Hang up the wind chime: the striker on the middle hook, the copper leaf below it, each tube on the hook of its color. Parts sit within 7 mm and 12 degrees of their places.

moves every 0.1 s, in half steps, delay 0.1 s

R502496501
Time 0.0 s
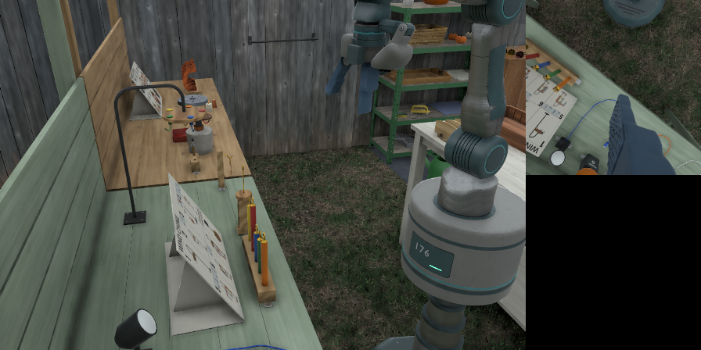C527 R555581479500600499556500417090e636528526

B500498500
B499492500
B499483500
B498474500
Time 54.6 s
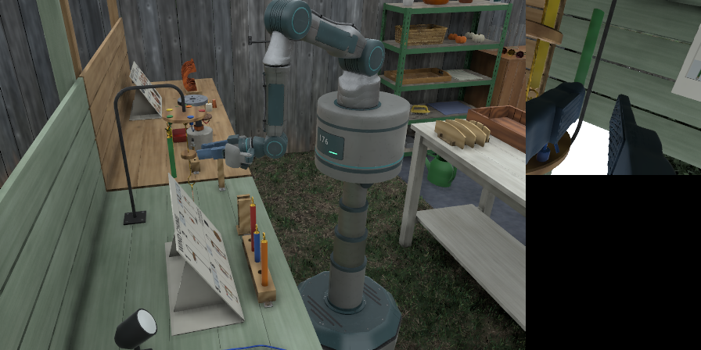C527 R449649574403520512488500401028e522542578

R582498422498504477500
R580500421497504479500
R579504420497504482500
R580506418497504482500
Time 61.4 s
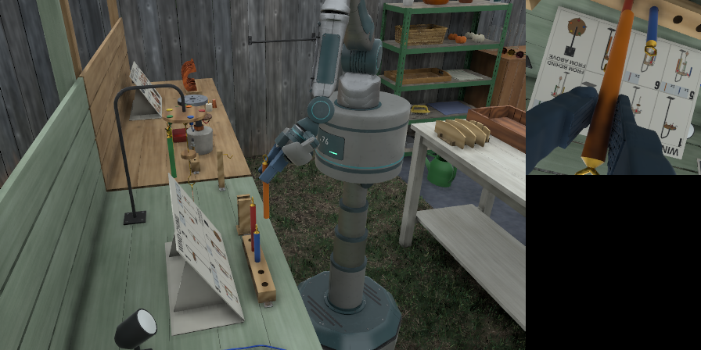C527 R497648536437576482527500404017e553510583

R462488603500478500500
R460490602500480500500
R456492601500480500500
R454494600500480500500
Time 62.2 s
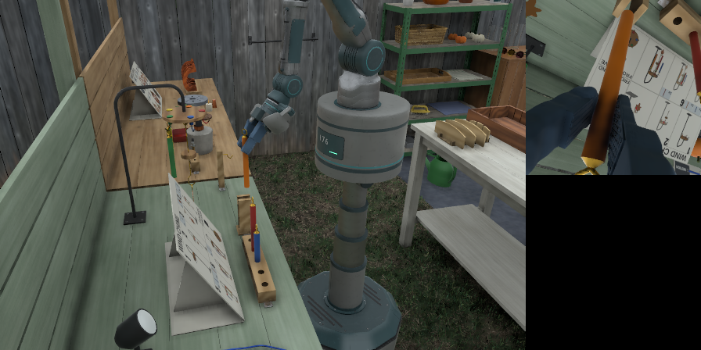C527 R480645578445575464554500416017e531504615

R444498596500482500500
R443498595500482500500
R441500594500482500500
R439498593500482500500
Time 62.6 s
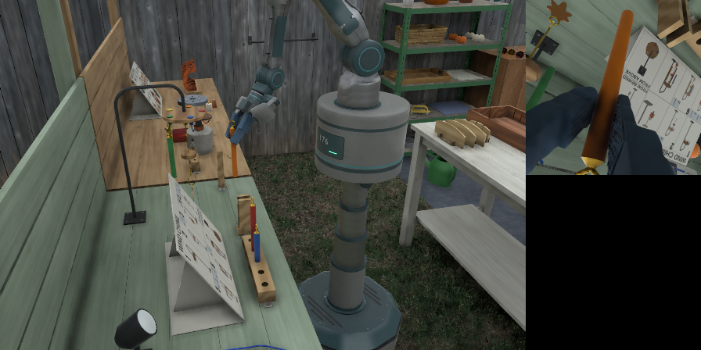C527 R469645598450575457565500424017e523505634

R439498590500480500500
R435498589501480498500
R435496586503482500500
R439496574502482501500
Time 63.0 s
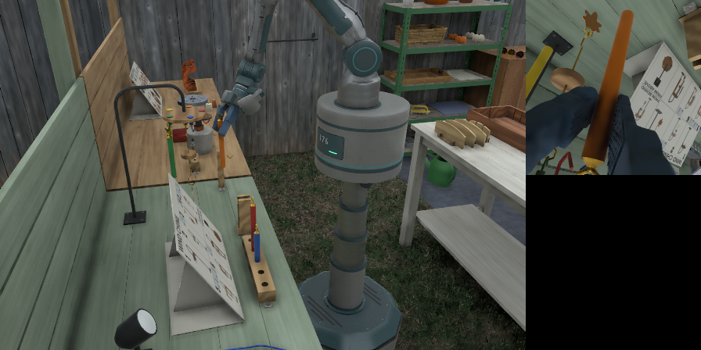C527 R456645617457576451575499434017e518509649

R446494559500484500500
R459494541500488500500
R470492527502492501500
R484496513502496501500
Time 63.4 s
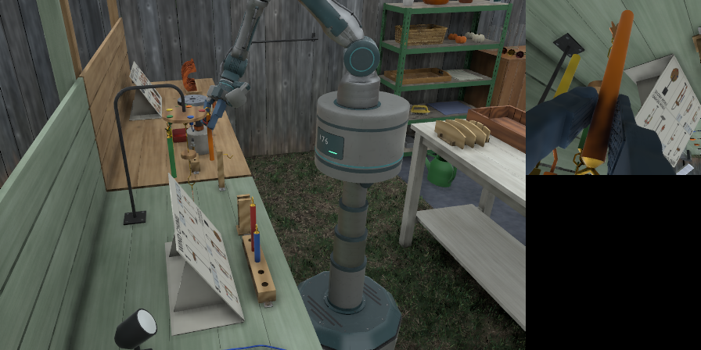C527 R447644628462575446581500442017e515512656

hold
R496498502
hold
hold
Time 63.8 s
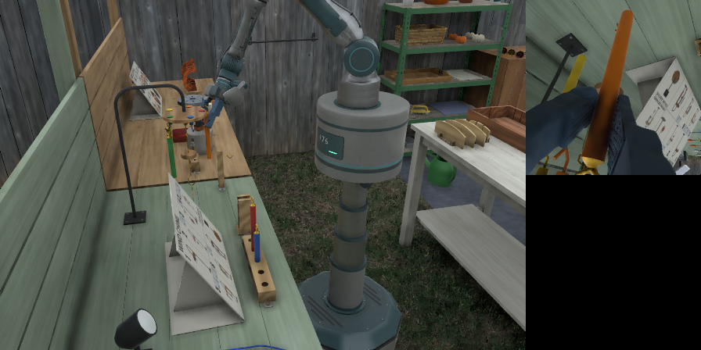C527 R446644629462576447582501443017e515512656

R497500500498498499500
hold
R490500502
R476502504
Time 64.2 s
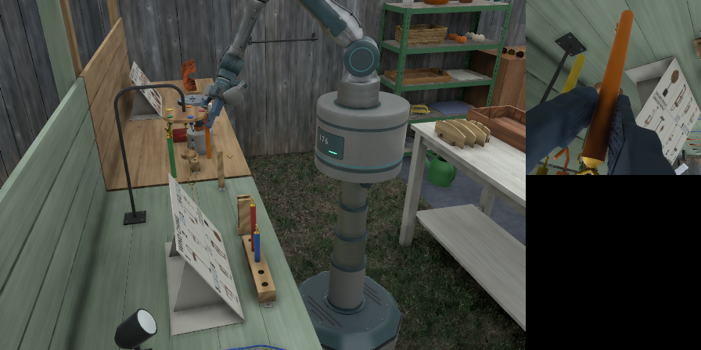C527 R446644629463575446583500444017e515513657

R459506505
R445510507
R447512498
R463510485
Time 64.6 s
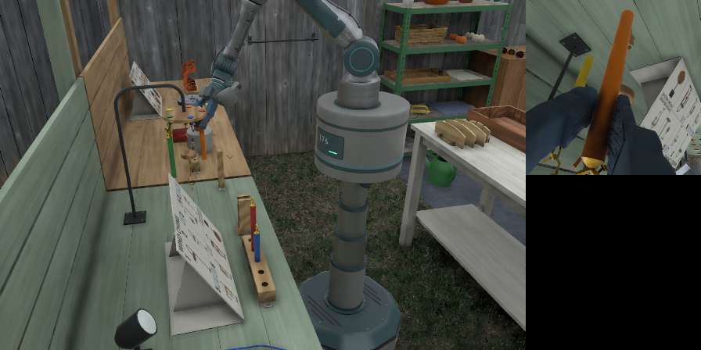C527 R437645630464576446583499444017e510517657

R481508476
R491508477
R495510481
R497512482
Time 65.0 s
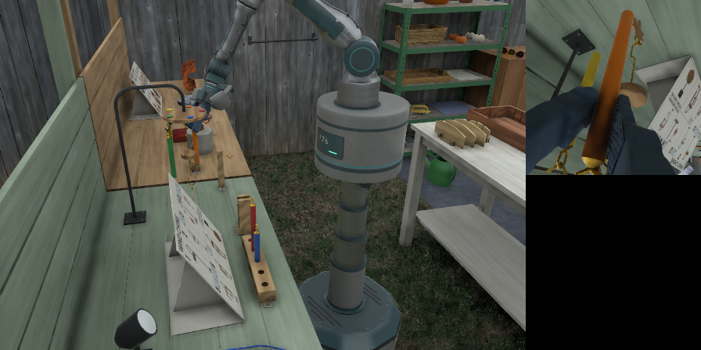C527 R434648626463575446583500444017e508519654

R497514485
R498516490
R498512496
hold
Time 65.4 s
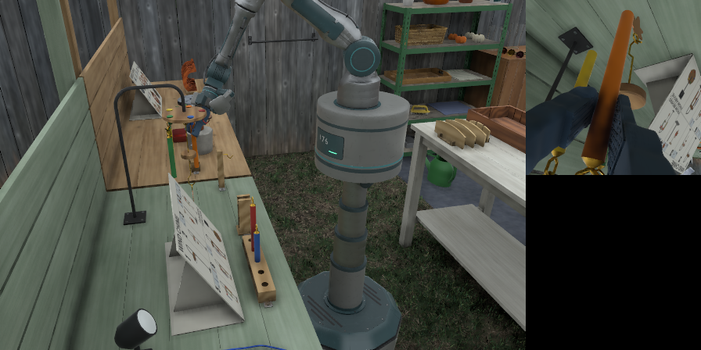C527 R434651623463575446583500444017e506521653

hold
hold
R499500502500500500510
R499500502500500500504
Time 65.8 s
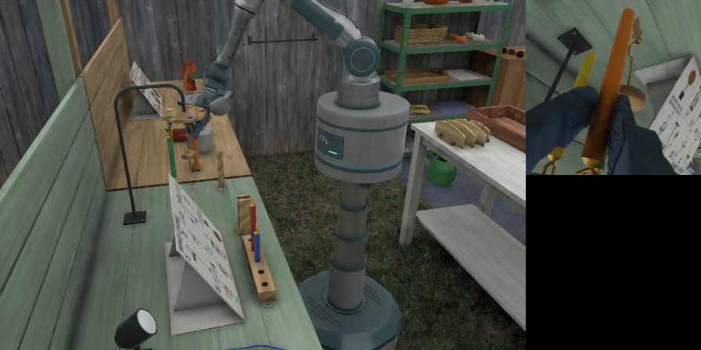C527 R434651623463576446583500444017e506521653

hold
R497498500
hold
hold
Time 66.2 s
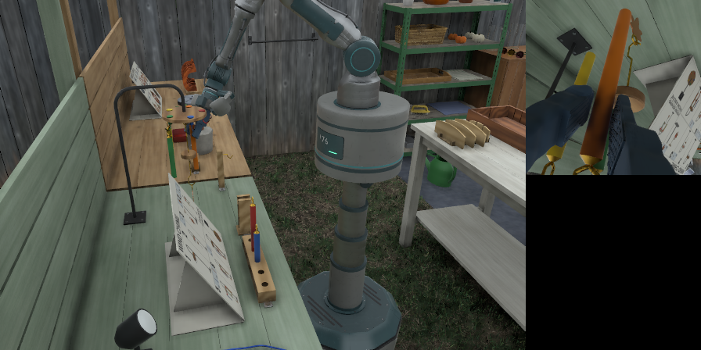C527 R434651623463576446583500444021e506521653

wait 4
R497500500
hold
hold
R497500500
hold
R499500502500500500507
R505498507
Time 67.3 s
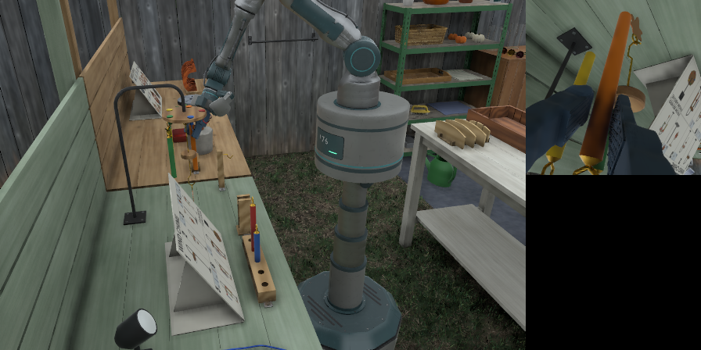C527 R434652622463576446583500444021e506522653

R513498513
R521498525
R528500538
R546502545501506498500
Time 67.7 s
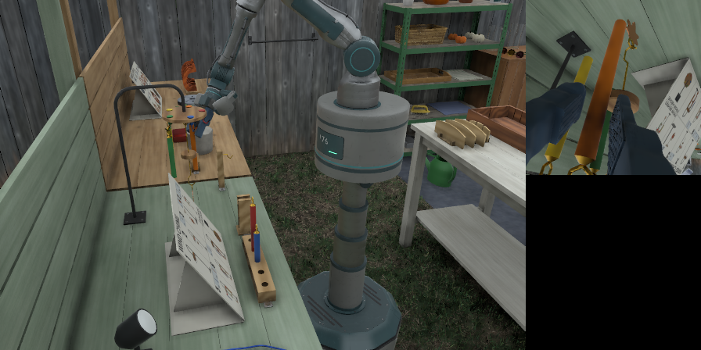C527 R438651627463575446583500443028e508520656

R563506536501512498500
R575514497501516498500
R577524454501520498500
R568528424501520498500
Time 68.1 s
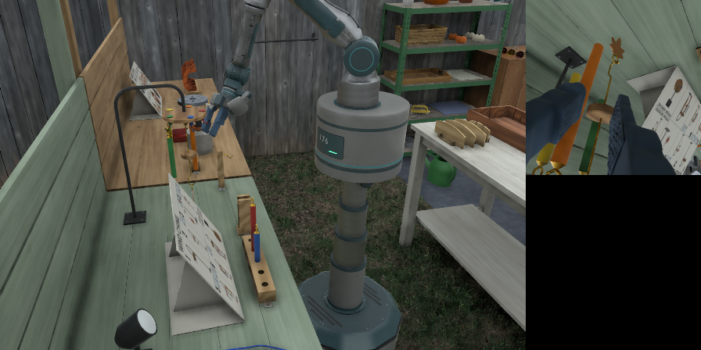C527 R453654627457576451576500435028e511516655

R560530415501518498500
R554530412501518498500
R551528413501518498500
R550528411501516498500
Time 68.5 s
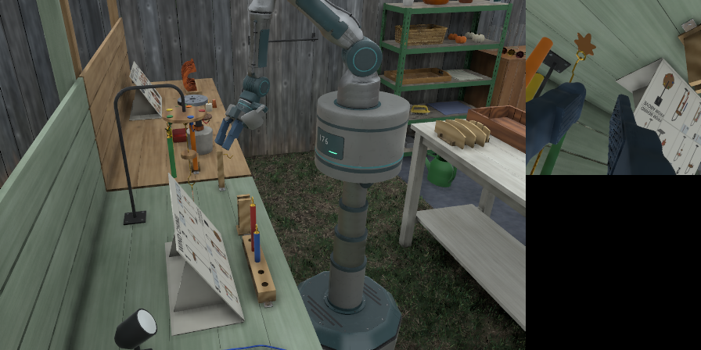C527 R465661609452577458566500425028e510517638

R548526410498516499500
R548528410498516499500
R546528409500516500500
R545526407500516500500
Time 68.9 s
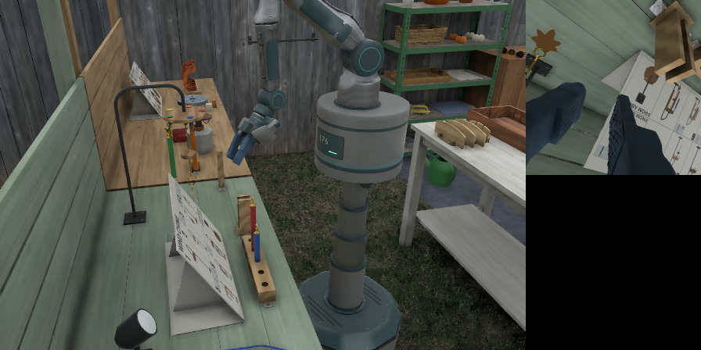C527 R475667589448577463557500418028e511522614

R545526407500516500500
R542526408500516500500
R542526408500514500500
R542526408500514500500
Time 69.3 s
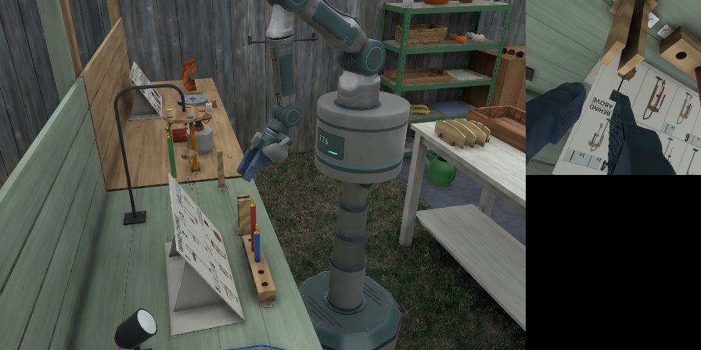C527 R485673569444577470548500412028e521528590

R543526406500516500500
R543526406500516500500
R543526406500516500500
R542526408500514500500
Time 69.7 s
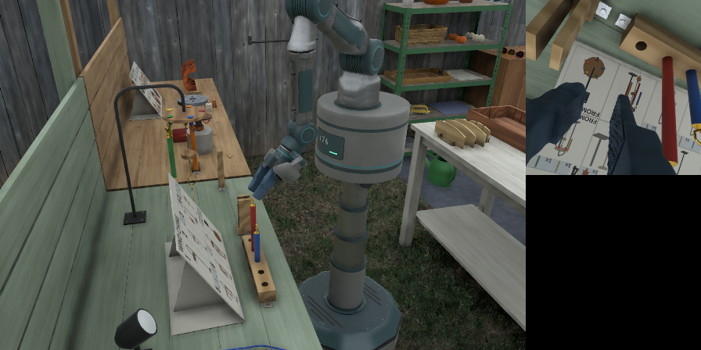C527 R494679549441577477537501407028e536534571

R543526406500514500500
R542524408498514499500
R540524411498514499500
R534520424499512502500
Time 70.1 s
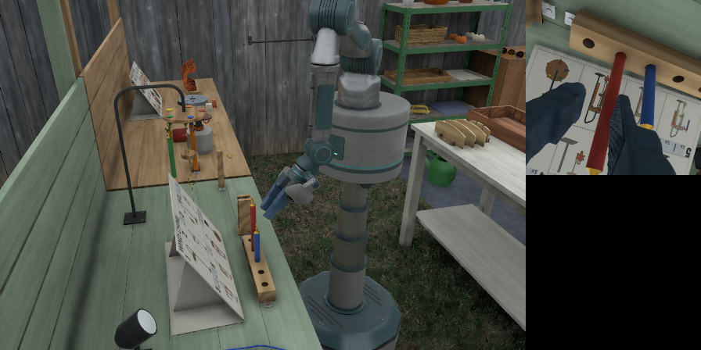C527 R502684532439577482528500404028e546539562

R528516438500510500500
R521510452498508499500
R515506463498506499500
R510504482
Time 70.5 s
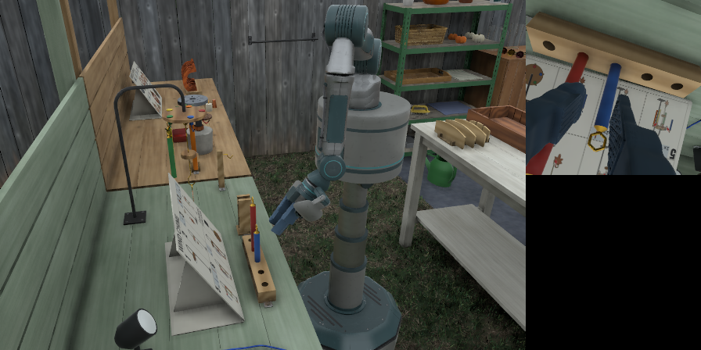C527 R507688518438577487521500402028e556546554

hold
hold
hold
hold
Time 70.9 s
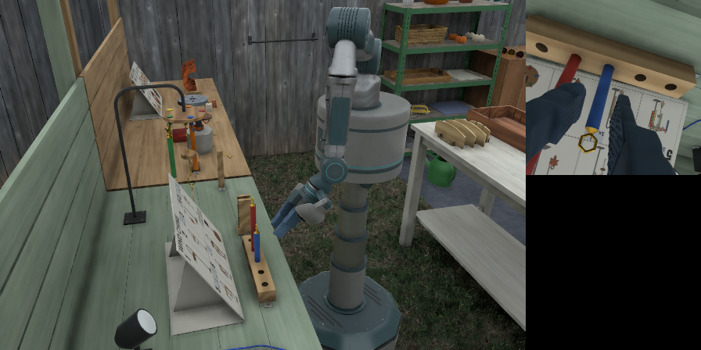C527 R508688517438577487521500402028e557547554

hold
hold
R500496503
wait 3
R484506500
R468516495
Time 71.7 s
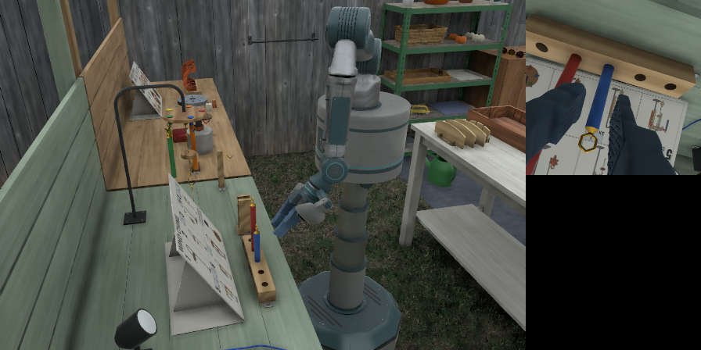C527 R507688517438577487521500402028e556547554

R452526492
R444532490
R445530491
R453526495499500502500
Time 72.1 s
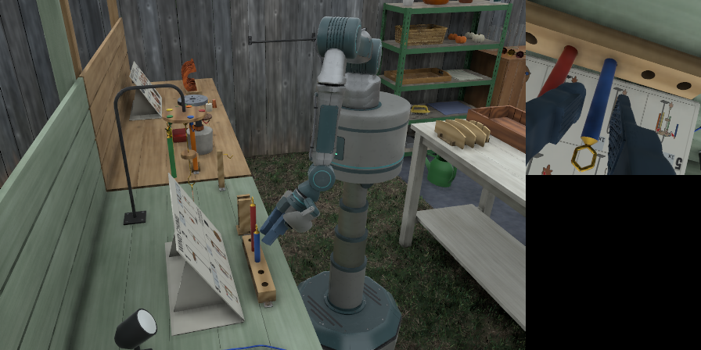C527 R497695515438577487520500402028e549555554

R466518500
R476512504
R486504504
R495500503500500500500
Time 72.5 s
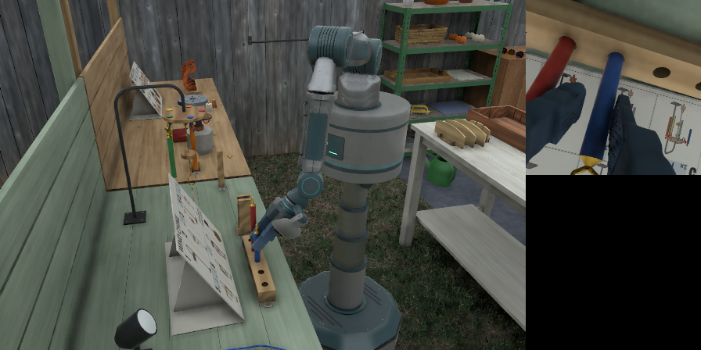C527 R491698515438577487520500402028e545559554

hold
R500496503500500500485
hold
hold
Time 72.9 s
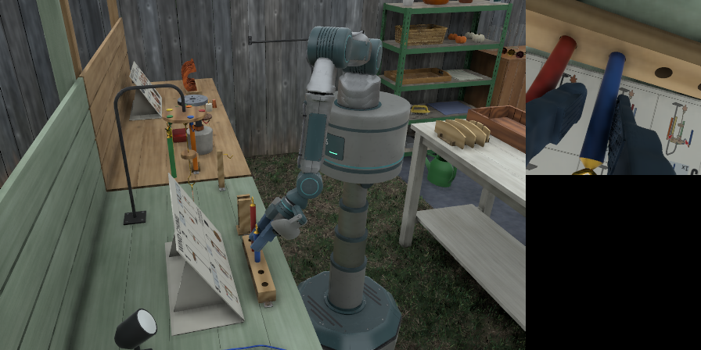C527 R491698515438577487520500402017e545559555

hold
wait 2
R502482501
R502468501
R499450502
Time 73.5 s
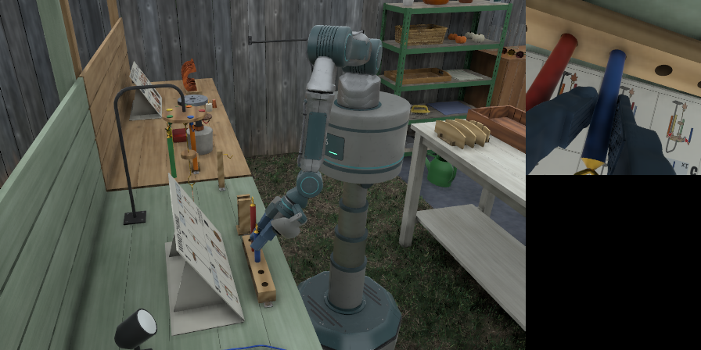C527 R491695515437577487520500402017e545556555

R497442503500502500500
R490428497500508500500
R480418489500514500500
R462414487500526500500
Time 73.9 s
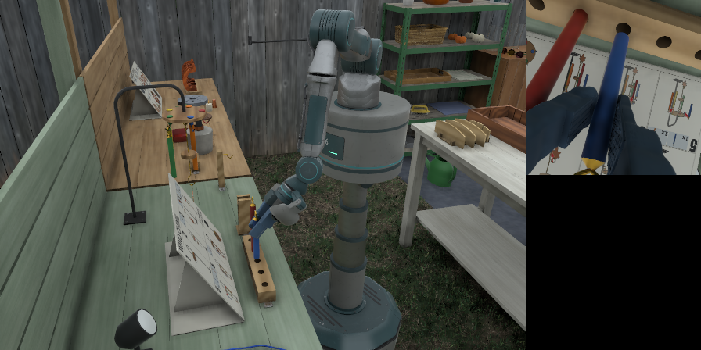C527 R489682514437577490516500401017e547546558

R445418491500534500500
R434424505500538500500
R430430523500538500500
R429436545500538500500
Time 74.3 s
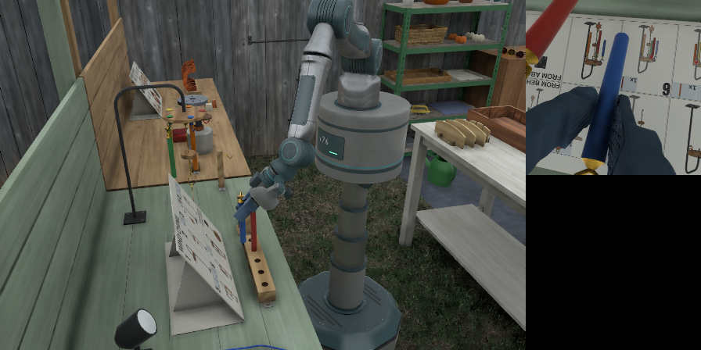C527 R477666514437577506490500400017e544540563

R430442564502538501500
R431450578502538501500
R436456584500536503500
R441462591499536502500
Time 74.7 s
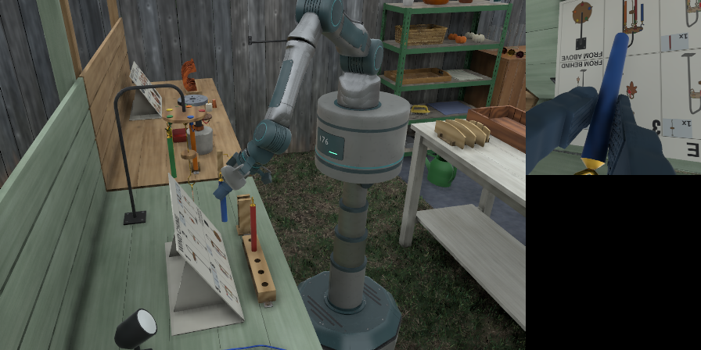C527 R463656529441577522464500407017e536536569

R444468596500536500500
R446470598502536501500
R447474599502536501500
R450476599502536501500
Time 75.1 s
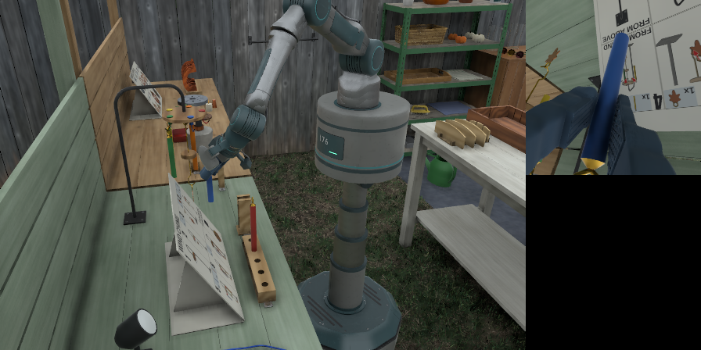C527 R452651548448577537442500419017e529534577

R452478600500538500500
R453480598500538500500
R455482595500536500500
R463486583502532501500
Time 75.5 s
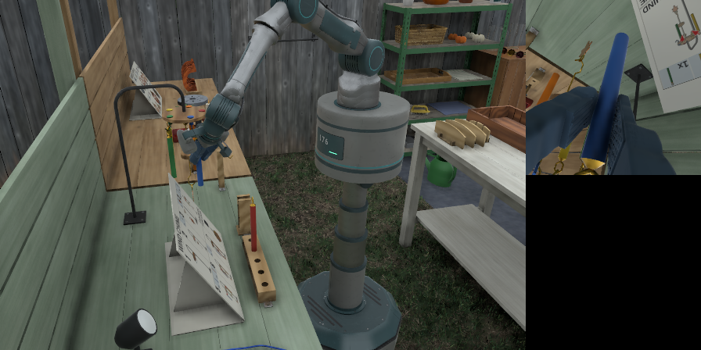C527 R442647568460578549422500437017e520534585

R473488568502528501500
R481490549502520501500
R486492533500514500500
R493494518
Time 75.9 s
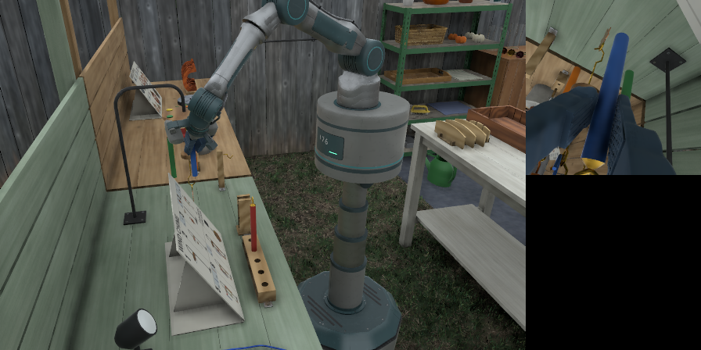C527 R437646579468577555413500450017e515535589

hold
hold
hold
hold
R507500514
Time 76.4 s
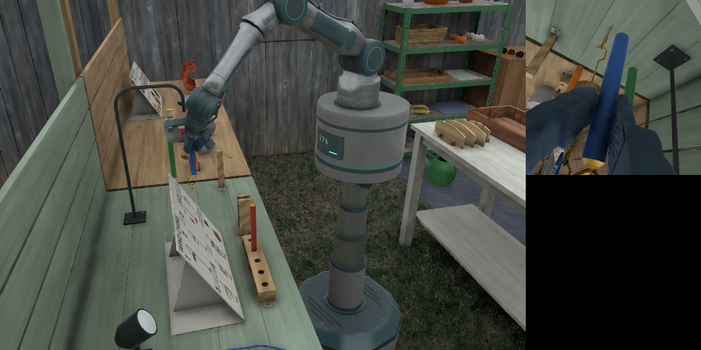C527 R437646580468577555413500451017e515535590

R512502526500502500500
R518504535500500500500
R518504538
R508504538
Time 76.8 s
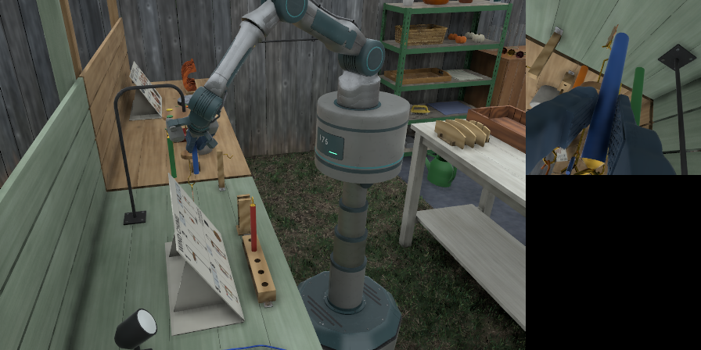C527 R439646584469577555413500451017e516533591

R495504532
R488506527
R489508520
R492510516
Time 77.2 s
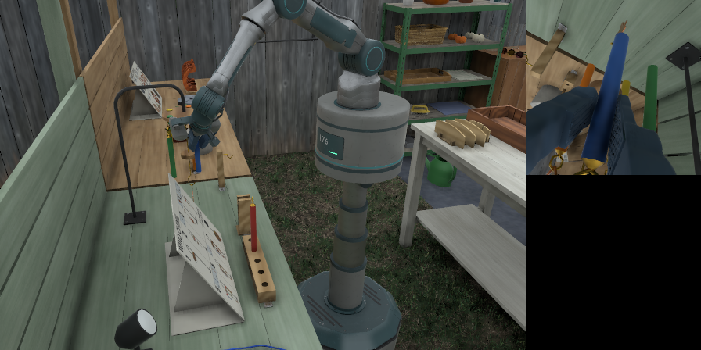C527 R439648590469577555413500451017e514532594

R490512515
R493512512
R494512508
hold
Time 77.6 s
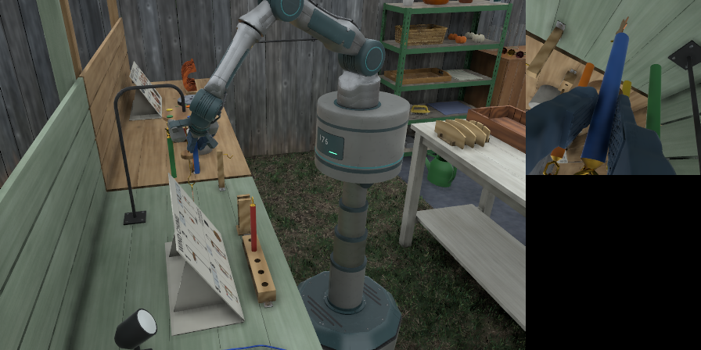C527 R437651592469577555413500451017e513534595

hold
hold
hold
R500498503500500500510
R500498503500500500504
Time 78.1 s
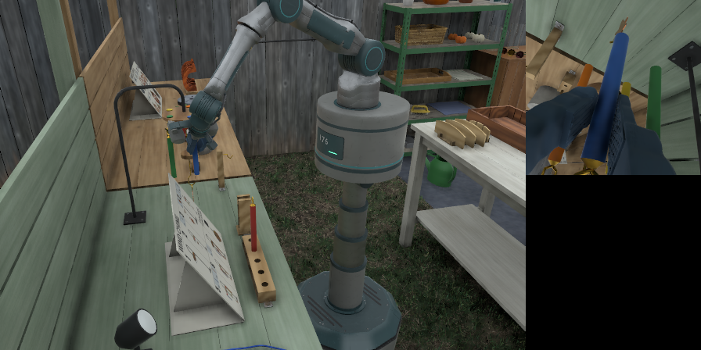C527 R437652593468577555413500451017e512534595

hold
hold
hold
hold
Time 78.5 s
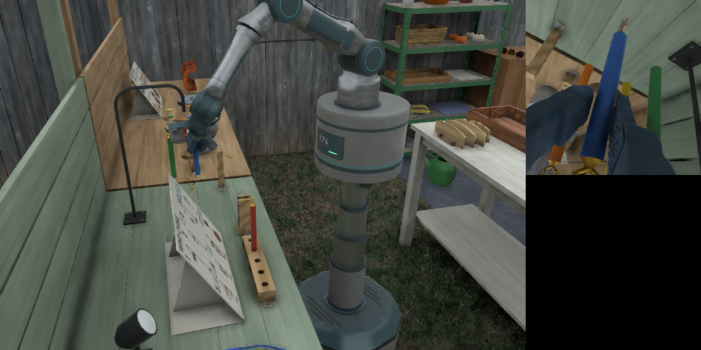C527 R437652593468577555413500451021e512534595

R501498493500500500507
R505498481
R515496466
R526496456500498500500
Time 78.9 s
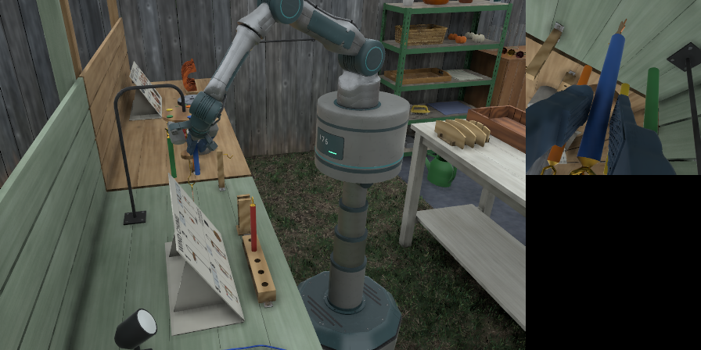C527 R438652590468577555413500451028e513535592

R539500444500490500500
R551504438500480500500
R560508443498468499500
R562512453498462499500
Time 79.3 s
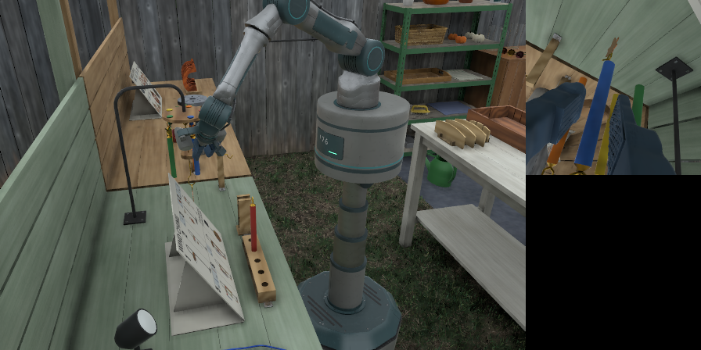C527 R446653577463577552418500442028e520533586

R564514460498460499500
R567516462498460499500
R570520462500460497500
R576522461500460497500
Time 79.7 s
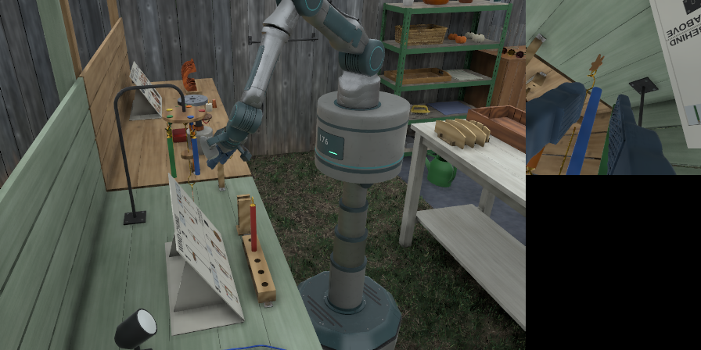C527 R460656568450577539438500421028e529527582

R581524458498460499500
R587526457498460499500
R588530453498460499500
R587530447500460497500
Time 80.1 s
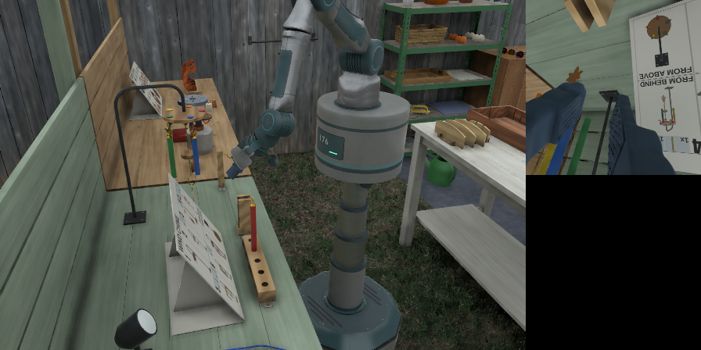C527 R477662559441577523464500407028e539526576

R587530442500460497500
R579528438498460499500
R572524435498460499500
R562520434498460499500
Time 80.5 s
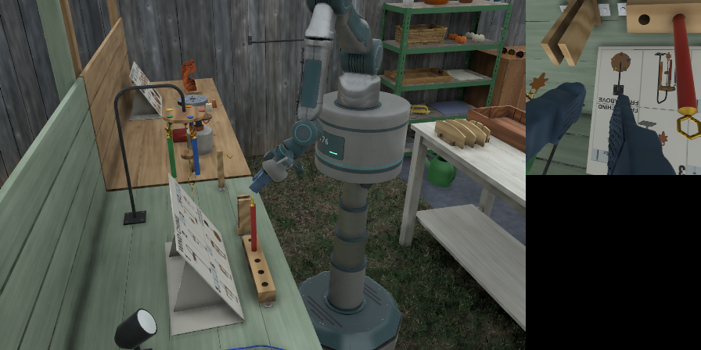C527 R494669546437577506492500400028e549528568

R550514440498464499500
R536510450500470497500
R523504462500478497500
R515502476500484500500
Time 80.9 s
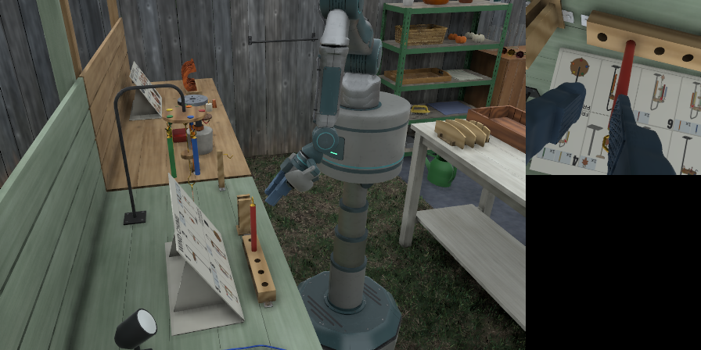C527 R504672534438578491515501401028e554530565

R506500489
hold
R499496502498500499500
R499496502
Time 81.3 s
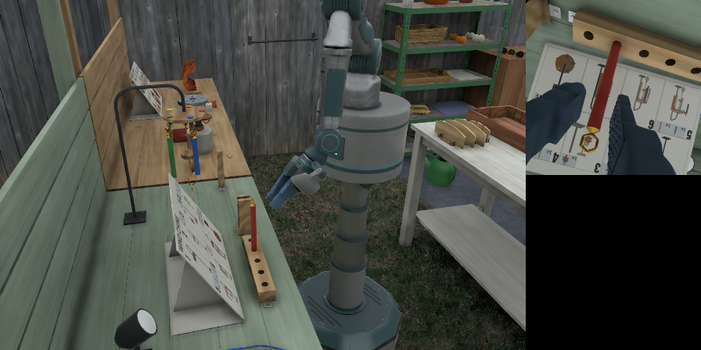C527 R506672531438578488520501402028e554530564

R497498500
R484506497
R468516495
R452528492
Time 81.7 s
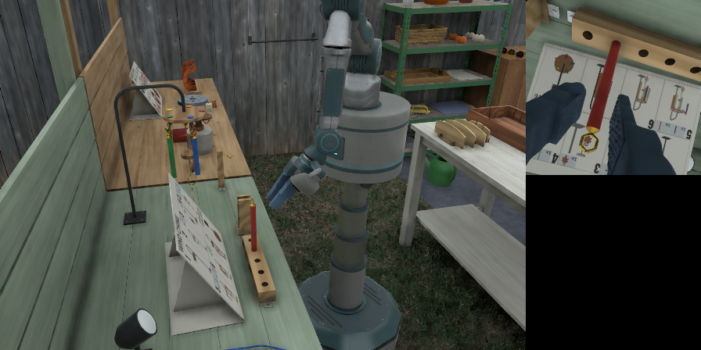C527 R504673531438578487520500402028e552532564

R444534490
R446532490498498499500
R454526493
R464518499
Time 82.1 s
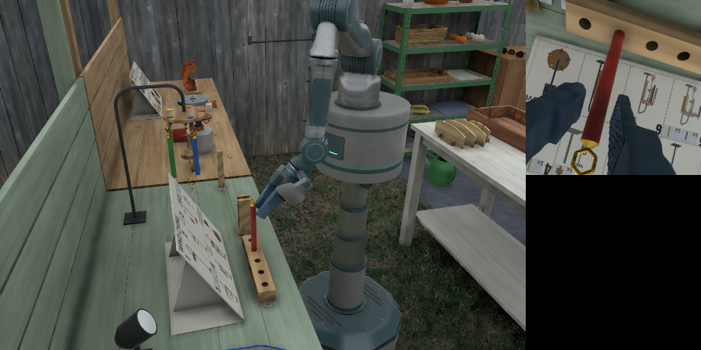C527 R493680528439578487521500402028e544539563

R473512501
R486506504
hold
hold
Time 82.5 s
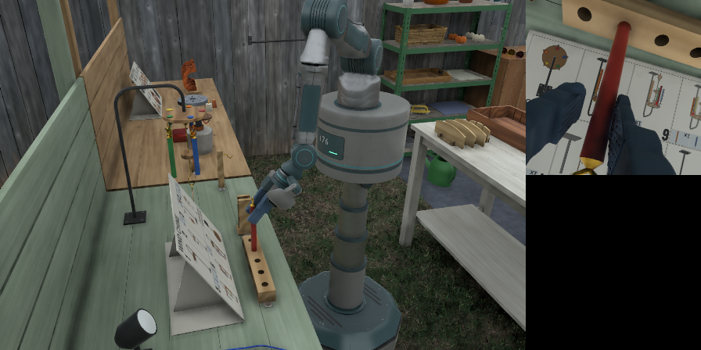C527 R488683528439578487521500402028e541541563

R500496503500500500485
hold
hold
hold
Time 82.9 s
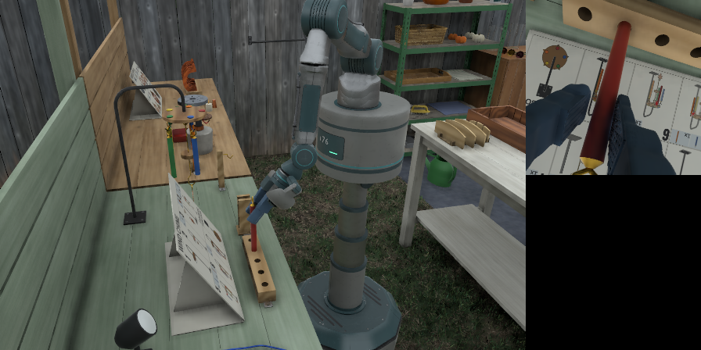C527 R488683529439578487521500402017e541541563

hold
R499496502499500502496
hold
hold
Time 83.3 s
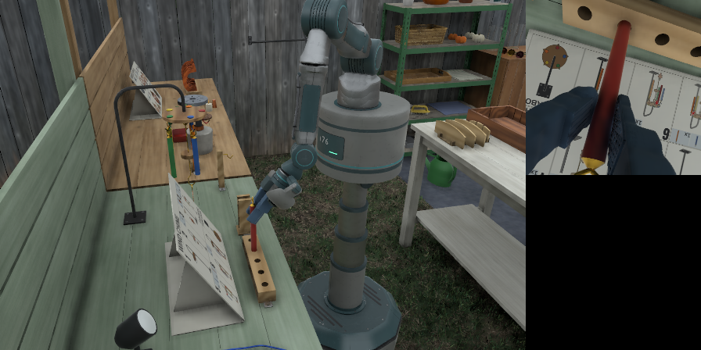C527 R488683528439578486521500402017e541541563

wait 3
R499484502500500500500
R499468502
R500450503
R498442506
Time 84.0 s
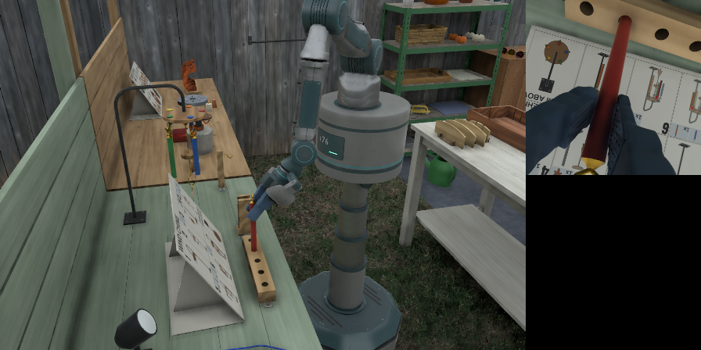C527 R488677528439578486521500402017e542537565

R493430515
R483424527
R467428550
R450438570
